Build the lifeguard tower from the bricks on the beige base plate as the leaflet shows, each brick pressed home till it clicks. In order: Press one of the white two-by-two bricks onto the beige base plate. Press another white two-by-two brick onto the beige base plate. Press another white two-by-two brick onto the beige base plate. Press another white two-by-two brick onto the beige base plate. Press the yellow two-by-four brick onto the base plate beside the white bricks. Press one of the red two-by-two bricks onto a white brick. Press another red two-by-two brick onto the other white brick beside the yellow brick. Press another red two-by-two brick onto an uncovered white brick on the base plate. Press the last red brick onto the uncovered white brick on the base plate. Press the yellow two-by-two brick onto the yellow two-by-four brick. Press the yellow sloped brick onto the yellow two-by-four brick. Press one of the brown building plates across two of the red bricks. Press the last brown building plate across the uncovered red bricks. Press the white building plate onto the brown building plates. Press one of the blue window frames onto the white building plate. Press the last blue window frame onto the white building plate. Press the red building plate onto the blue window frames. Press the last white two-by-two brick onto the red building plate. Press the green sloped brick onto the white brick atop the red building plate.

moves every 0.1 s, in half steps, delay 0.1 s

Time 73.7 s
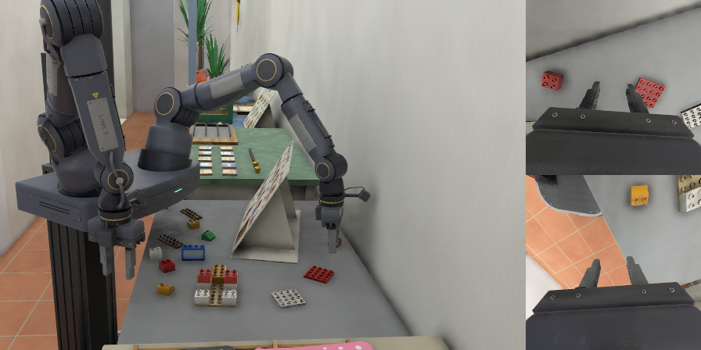C517 R426636487500600501596500472047e412500479 L557645556511599497473500404046e508529589

L519496601500526500500
L510496598500524498500
L506498587500522498500
L504502566500518500500
L503508547500514500500
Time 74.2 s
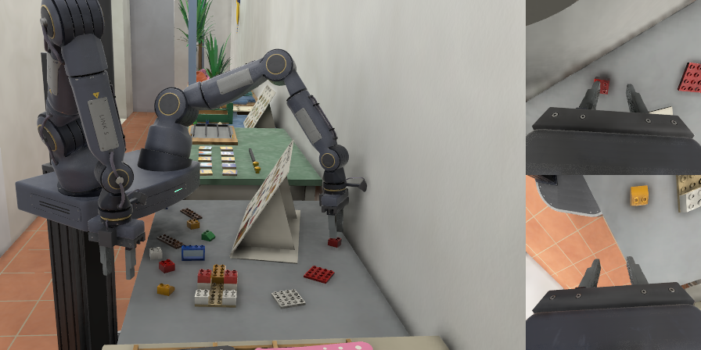C517 R426636487500600501596500472047e412500479 L561645581511599494452500412046e512527610

L501508527500508500500
hold
hold
L498498502
hold
hold
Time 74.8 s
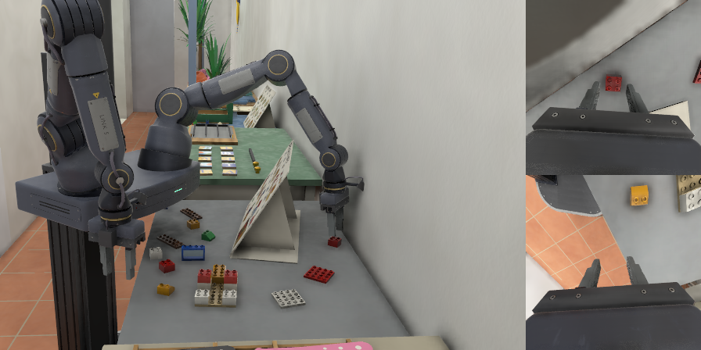C517 R426636487500600501596500472047e412500479 L562647586510599494447500415046e513528616

hold
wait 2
L498500498
hold
L498498500
hold
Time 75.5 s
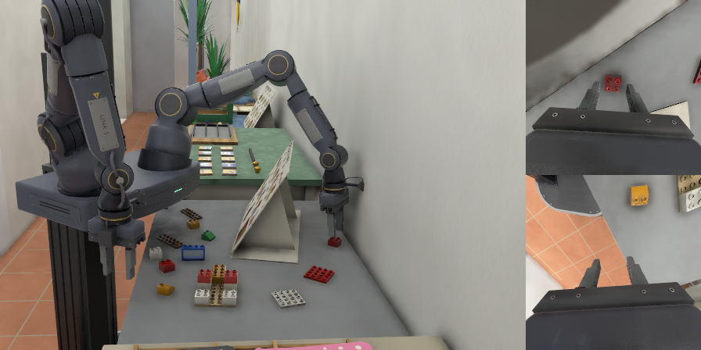C517 R426636487500600501596500472047e412500479 L562647585510599494448500415046e513528615

hold
L498512502
L498526502
L498530502
L498526500
L498518500
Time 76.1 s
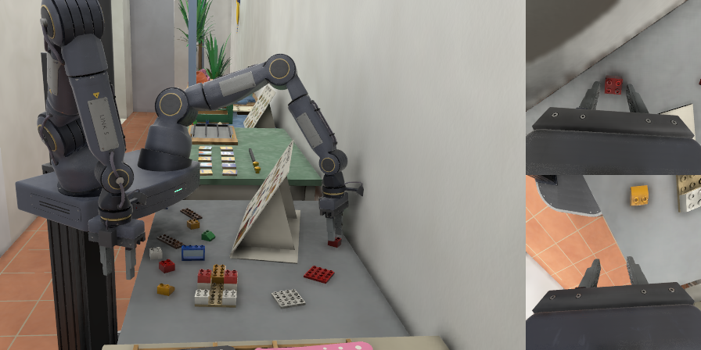C517 R426636487500600501596500472047e412500479 L562651586510599494448500415046e514531615

L500510502
L500504502
L498502500
hold
L498498500500500500460
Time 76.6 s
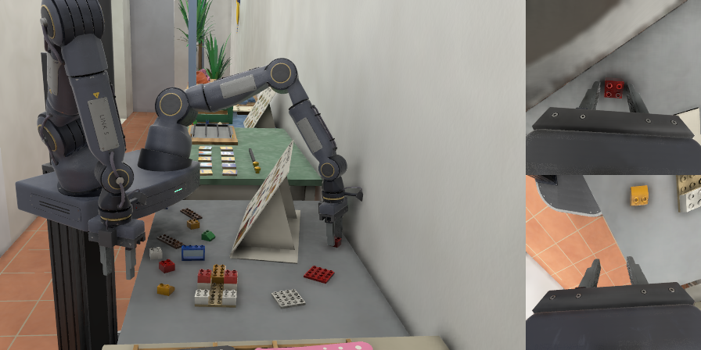C517 R426636487500600501596500472047e412500479 L562655586510599494448500415046e515534614

L498498500500500500460
L498498500500500500460
hold
hold
L500498502498500500464
hold
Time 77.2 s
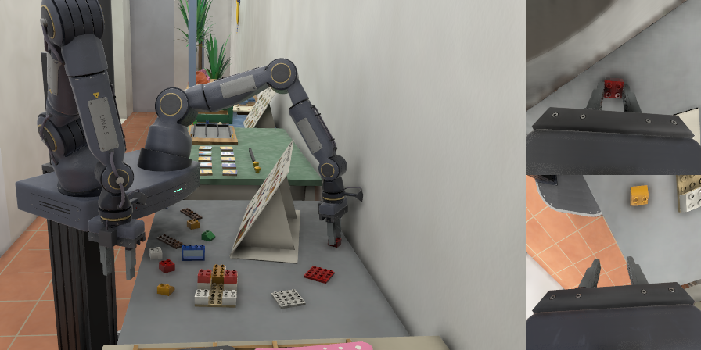C517 R426636487500600501596500472047e412500479 L562655585510599494448500415030e515534614

hold
L498490498
L497476495500498500500
L494468477500496500500
L492472448502494500500
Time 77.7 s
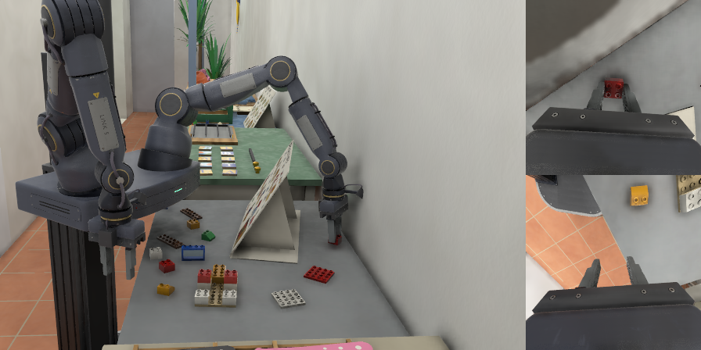C517 R426636487500600500596500472047e412500479 L562652585510599493449499414030e515532615

L488478422502490500500
L487484408500488500500
L486486402500488500500
L485488399500488500500
L484488403500486498500
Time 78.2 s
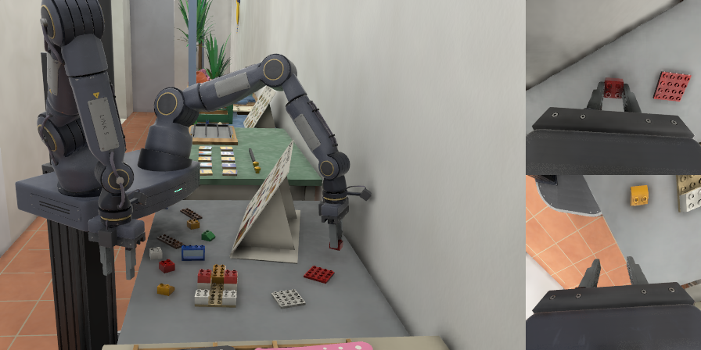C517 R426636487500600501596500472047e412500479 L559647562510599495457500410030e512530599

L482488401498486498500
L478490400498488500500
L472490403500488500500
L462490409500488500500
L454488412498488500500
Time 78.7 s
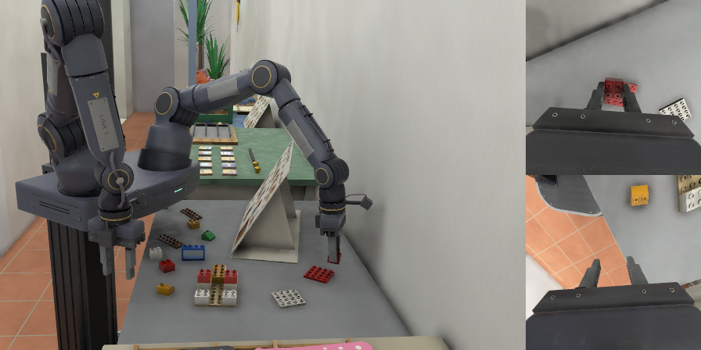C517 R426636486500600501596500472047e412500479 L553644535512599496468500405030e505533580

L444488420498488500500
L434490428500488500500e463500450
L425490435500488500500e460494454
L416488441500488500500e454488454
L413490453500488500500e451484458
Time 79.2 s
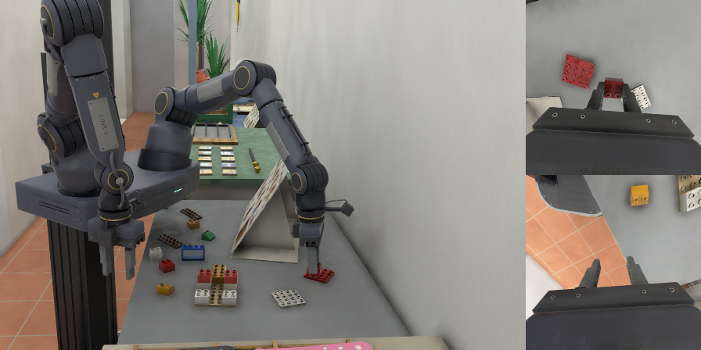C517 R426636486500600501596500472047e412500479 L536642514512599497480500402030e495533566

L408490460500488500500e448480462
L407490466500488500500
L402490469500486502500
L400492471500486502500
L403494473500488500500
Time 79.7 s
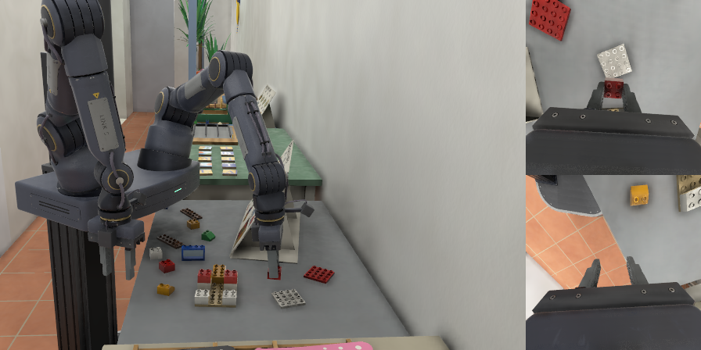C517 R426636486500600501596500472047e412500479 L510640504512599499492500400030e480527555

L407496474500488500500
L419500478500490500500
L436504484500492500500
L457508490
L476506495500496502500
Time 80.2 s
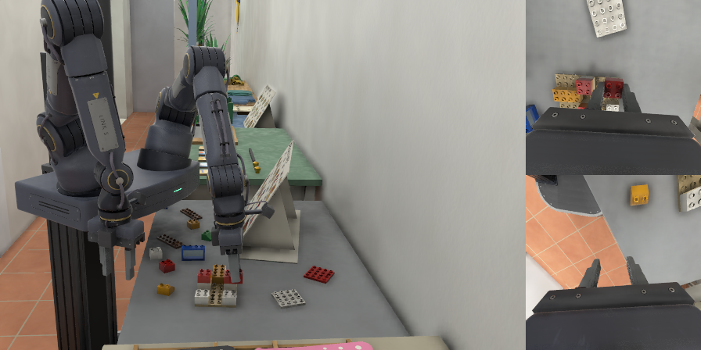C517 R426636486500600501596500472047e412500479 L489640497512599500501500400030e465524548

L488504498
L492500498
hold
hold
hold
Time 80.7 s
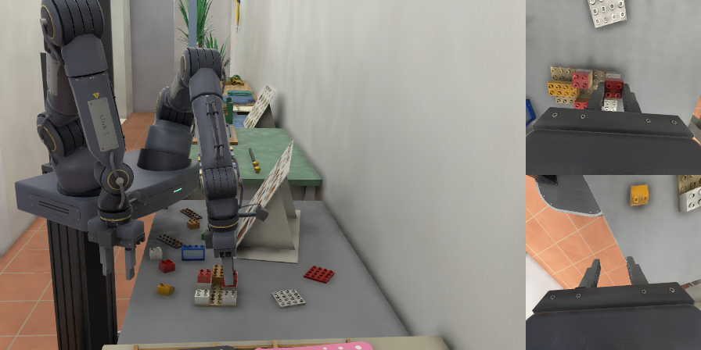C517 R426636486500600501596500472047e412500479 L487641496512599501503500400030e463525547

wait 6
L499500504
hold
L501498504
hold
L499498504
hold
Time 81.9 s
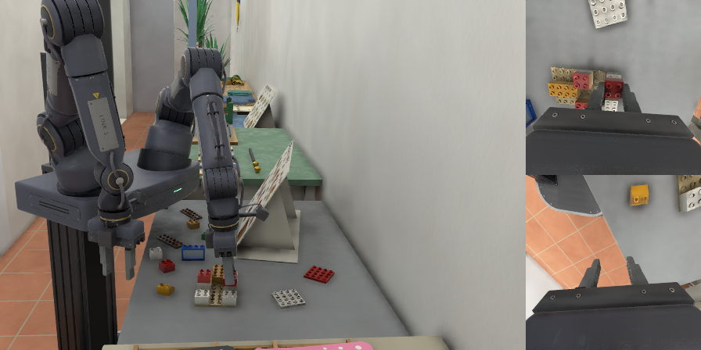C517 R426636486500600501596500472047e412500479 L487641497512599501502500400030e463525547

L498498502498500498500
hold
L500498502
hold
hold
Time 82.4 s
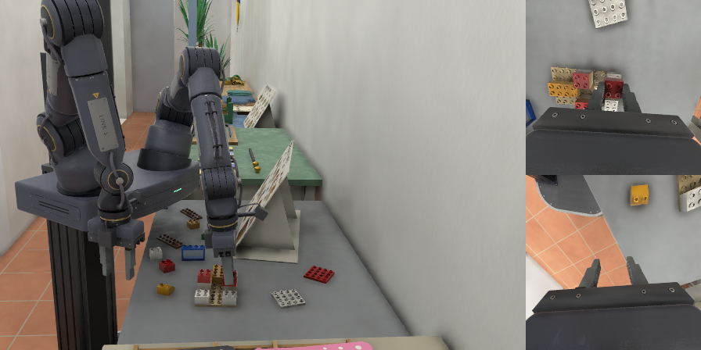C517 R426636486500600501596500472047e412500479 L487641497513599500502500400030e462525547

hold
L500508502
L500518502
L500524502
L500524502
L500516502
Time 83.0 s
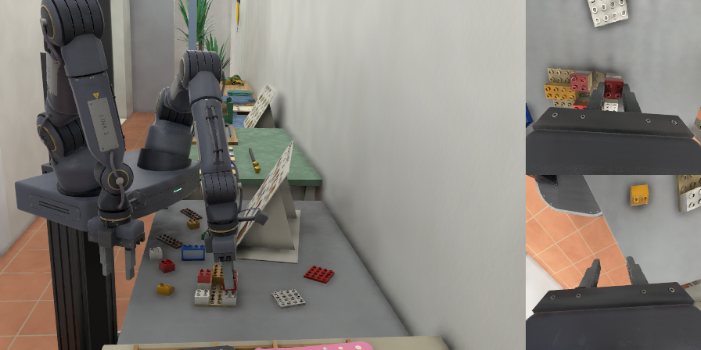C517 R426636486500600501596500472047e412500479 L487644497512599500503500400030e463527546

L500512502
L500510502
L500510502
L499512504
L499518504
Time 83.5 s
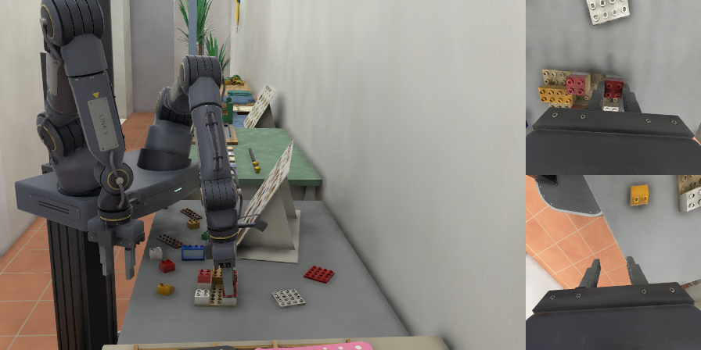C517 R426636486500600501596500472047e412500479 L487648497513599500502500400030e463530545

L499516504
L499516504
L499510504
L499504504
hold
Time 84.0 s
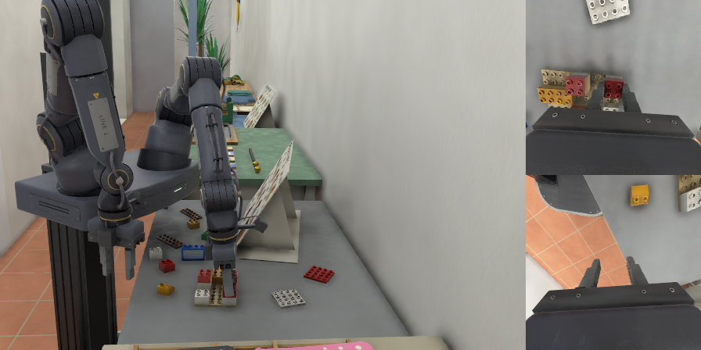C517 R426636486500600501596500472047e413500479 L487648497512599500502500400030e463530545

hold
L499502504500500500516
hold
hold
hold
L500500502
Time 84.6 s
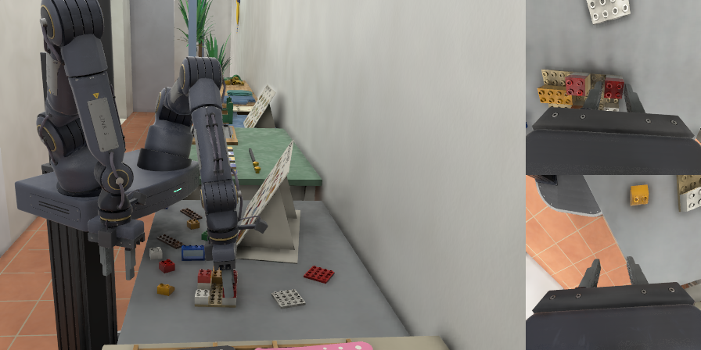C517 R426636486500600501596500472047e412500479 L487649497512599501502500400046e463530545

hold
L500496502
Re500502498 L500480502
R501500504 L500460502
R507502518e521504508 L499438504500504502500
R518506534e540508516 L498420508500508502500
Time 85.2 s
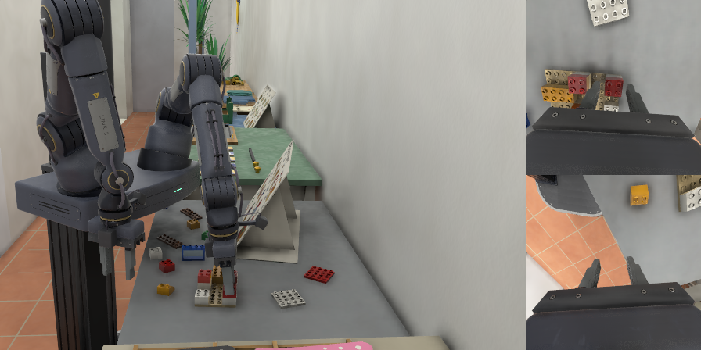C517 R426636487500600501596500472047e412500479 L487645497512599500502500400046e463528546

R531512553e552516514 L503406515499510504500
R538518566 L506400523501512504500
R544524578498500500500 L512400535501512504500
R547526582 L513406547501512504500
R546524578 L519416561501512504500
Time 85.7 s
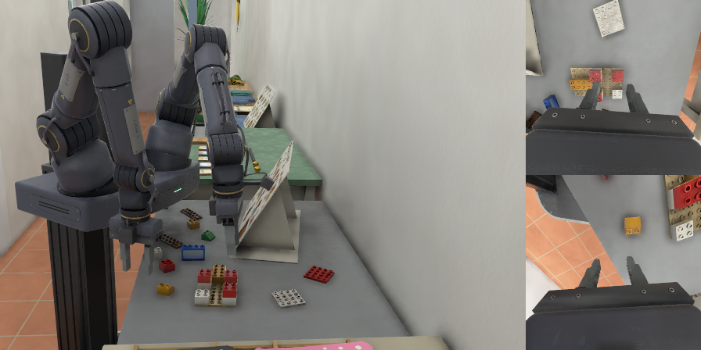C517 R434640501500600500596500472047e426506481 L488621501509600499493500400046e465510558

R540524569 L525424572501512504500
R527524548 L527436581501512504500
R516520532 L528446587501512504500
R509510516 L529456593501514504500
L531462595501512504500
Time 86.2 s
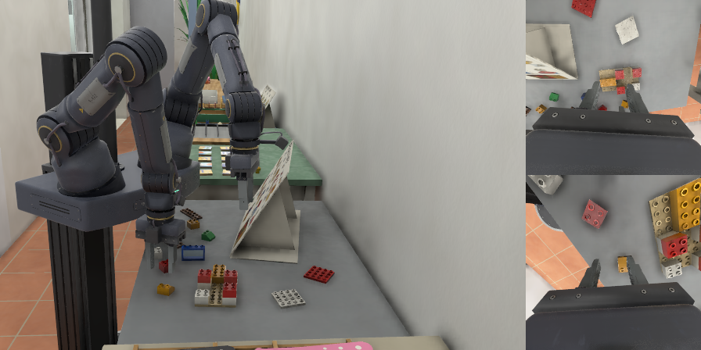C517 R444647516500600500596500472047e440517483 L495601521505600498481499402046e469495579

L533464596503512505500
L533468596503512505500
L528474587502512502500
L524480576502510502500
L518490556502508502500
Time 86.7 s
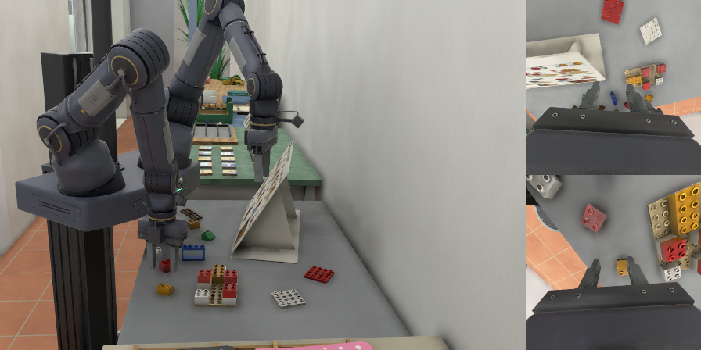C517 R444647516500600500596500472047e441517484 L504593545501600499470499405046e472487601

L512500541
L506504522502502500500
hold
hold
hold
